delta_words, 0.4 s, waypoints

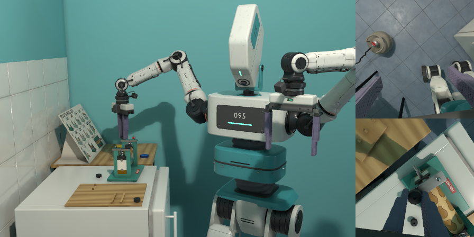R -275 436 1878, -1 100 0, 67 0 -74, 25. L 341 309 1144, 0 100 0, -83 0 55, 128. Base. Camera 607, 0 18 98, 100 1 0

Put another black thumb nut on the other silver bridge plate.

R down 1 cw 5 open 15 L left 1 B500500500
